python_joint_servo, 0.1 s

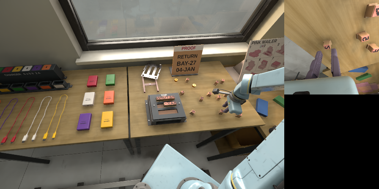R joints -3 32 6 111 -16 43 68, 532 61 59, 1 0 -100, 92 39 1, 25. Torso joints 502. Base. Camera -4 229 629, 45 35 -82, 62 -78 0
arm.servo_j([-0.057, 0.563, 0.099, 1.935, -0.286, 0.743, 1.189])
arm.gripper.move(0.025)
torso.move(0.502)
base.move(0.000, 0.000, 0.000)

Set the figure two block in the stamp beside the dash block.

arm.servo_j([-0.058, 0.567, 0.098, 1.937, -0.284, 0.735, 1.192])
